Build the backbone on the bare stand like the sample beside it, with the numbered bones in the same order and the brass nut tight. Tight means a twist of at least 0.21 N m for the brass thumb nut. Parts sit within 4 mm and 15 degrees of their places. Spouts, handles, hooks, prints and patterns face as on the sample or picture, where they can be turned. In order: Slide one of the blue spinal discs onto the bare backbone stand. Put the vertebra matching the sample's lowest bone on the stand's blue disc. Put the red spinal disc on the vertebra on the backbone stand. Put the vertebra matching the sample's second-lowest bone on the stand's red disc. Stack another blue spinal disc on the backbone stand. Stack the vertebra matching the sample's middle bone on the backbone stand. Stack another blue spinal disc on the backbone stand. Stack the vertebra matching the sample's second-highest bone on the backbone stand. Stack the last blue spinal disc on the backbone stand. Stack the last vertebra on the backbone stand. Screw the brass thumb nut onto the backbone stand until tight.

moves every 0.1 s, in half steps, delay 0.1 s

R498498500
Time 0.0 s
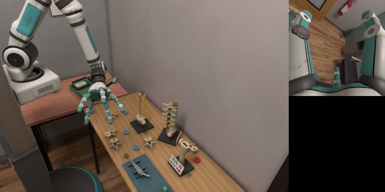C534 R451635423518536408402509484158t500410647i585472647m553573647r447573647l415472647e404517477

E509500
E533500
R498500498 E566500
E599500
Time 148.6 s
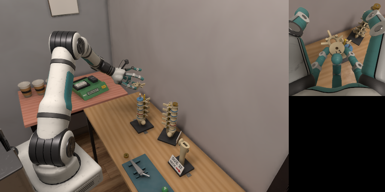C534 R480659524580559511461565435080t500404642i587472642m514523655r512483593l474493655e425565432

R507496484499502498500
R517494471
R524492463497502497500
R526492462496502498500
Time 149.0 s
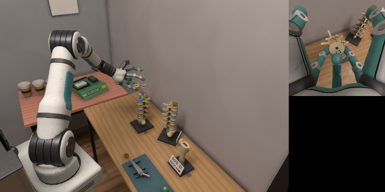C534 R483659520581558510461565435081t500403641i590471640m514523655r512483593l474493655e426564431

R521496465496502498500
R517498471
R511504481499500498500
R504508489
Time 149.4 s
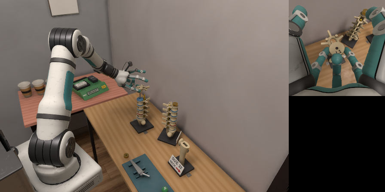C534 R487659514582557508462564434081t500403641i590471640m514523655r512483593l474493655e428561428

R502508496
R500510497
R500516497
R499524496
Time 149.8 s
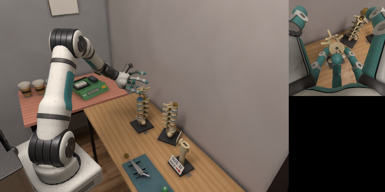C534 R487661514582557508462564433081t500403641i590471640m514523655r512483593l474493655e428562429

R500534497
R500540497
R500534497
R500518497
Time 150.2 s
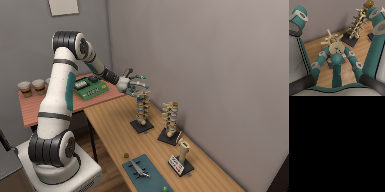C534 R487669514582557508462564433081t500403641i590471640m514523655r512483593l474492655e428565432

R499506496
hold
hold
Rt500493497i504499499m505506500l492498500
Rt500493498m506506500l492497500
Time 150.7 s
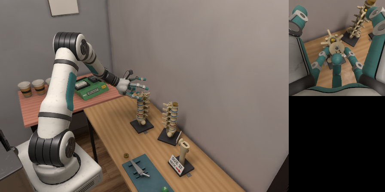C534 R487671514582557508462564433081t500403641i590471640m514523655r512483593l474492655e428566433

Rt500493498i504499500m507505500l492496500
Rt500494497i504498499m506506499l492496499
Rt500492495i505498499m505506499l492497499
Ri506498498m505507499l492498499
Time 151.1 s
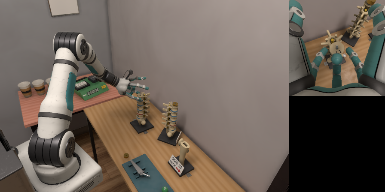C534 R487671514582557508462564433092t500394638i596469639m521528654r512483593l466489655e428566433

Ri506498497m505507498l492498498
Rm505507498l492497498
Rm505507498l492497498
Rm503505498l495498498
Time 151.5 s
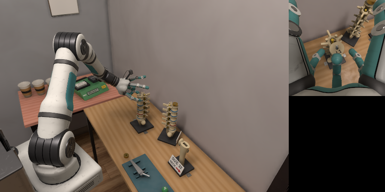C534 R487671514582557508462564433102t500388634i602467637m526536652r512483593l457486652e428566433

Rm501501498l499500498
Rm499499498l502501498
R497498497m498497498l503501498
R485496497m498497498l504501498
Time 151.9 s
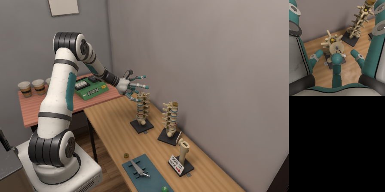C534 R487671514582557508462564433104t500388634i603466636m528538650r512483593l454485650e428566433

R469490494m498497497l504501497
R448478490
R436470487
R437466486
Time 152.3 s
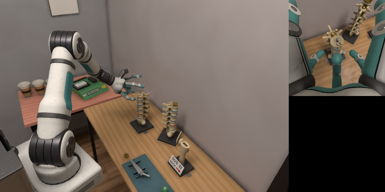C534 R477667512582557508462564433101t500388634i603466636m525535647r512483593l459487647e424563431

R448468490
R471480493
R491494495
hold
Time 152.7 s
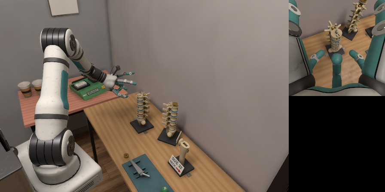C534 R470663511582557508462564433101t500388634i603466636m525535646r512483593l459487647e421561428

hold
R503514482501508507500t500525513i481506511m499499500r494508523l502501500
R508530462501514514500t500529513i477508511m497496500r470542553l505502500
R510540448505520519500t500528510i476508509m495493500l508503500
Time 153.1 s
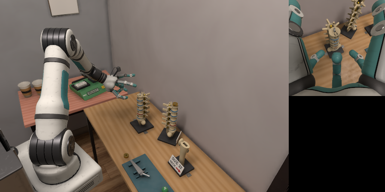C534 R470666509580560505457563435091t500399641i596469641m525535646r510486605l460487647e421561428

R506542441509526521500t500517502i483506503m494491500l510503500
R504544435509530521500t500512500i488504500m497496500l505501500
R504546435509530521500t500511500i489503500m497496500l505501500
R505546437509532518500t500511500i490503500
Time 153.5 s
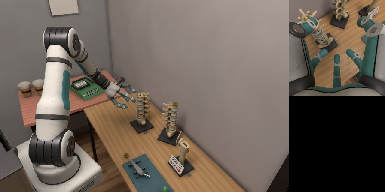C534 R471676496570571495437558449076t500425646i572477647m520527646r483524646l468490647e424560427

R503548436508532517500t500511500i489503500l502501500
R503548436508532517500t500511500i489504500
R504548438510532515500t500511500i489504500
R505548439509532518500t500511500i489504500
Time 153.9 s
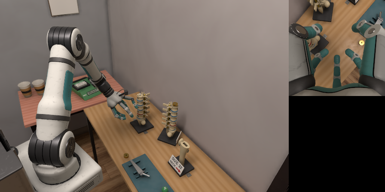C534 R472687483558580484420552470067t500438646i560480647m518525646r482525646l470490647e428559426

R504546441509532518500t500511500i489504500
R503544443511530520500t500511500i489504500
R502542445512530521500t500511500i489504500
R503540446513528523500t500512500i488503500
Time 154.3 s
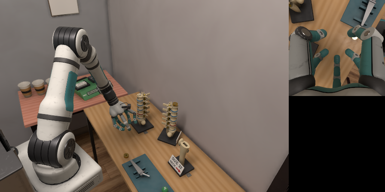C534 R472698471542588479409542493058t500452647i547485647m518525646r482525646l470490647e433559425

R503538449514526524500t500512500i488503500
R502536452514524524500t500512500i488503500
R502536455516524526500t500503499i496502498m497496498r502496498l505502498
R502536455517522525500t500511495i483506493m489485492r511485492l518506492
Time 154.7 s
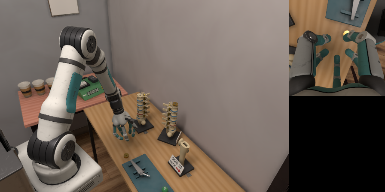C534 R472706460522596482404525515048t500466647i534489647m518525646r482525646l470490647e440559423

R501536456519522523500t500502500i498501500m500500501r499500500l499500500
R499540457523522522500i499500502m503504502r497504502l495498502
R500544462522520518500t500500501i500500501m501502501r499502501l498499501
R501548473514514512500t500499501i501500501m503504501r497504502l495498502
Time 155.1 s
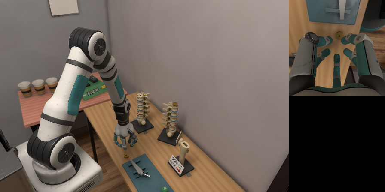C534 R471715452503600495406505533041t500469646i529491646m516522646r484522645l474492645e449559419

R502546486507506505500
R501528494t500499501
hold
hold
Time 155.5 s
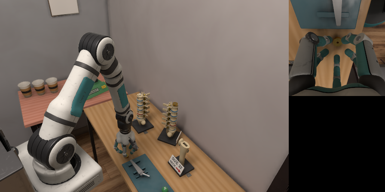C534 R472723450500600500407500537045t500469647i529491646m518524646r482524646l471490647e455564422

hold
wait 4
R499500498
hold
hold
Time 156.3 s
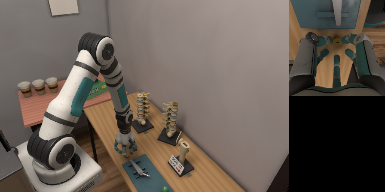C534 R472723450500600500407500537045t500469647i529491646m518525646r482525646l471490647e455564422

hold
R499506498
R497516497502502499500
R497522497
R497524497
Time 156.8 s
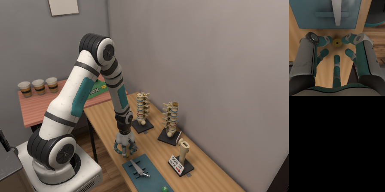C534 R471725450500600500407500538045t500469647i529491646m518525646r482525646l471490647e455565423

R500524497
R500522497
R500516497
R500512497
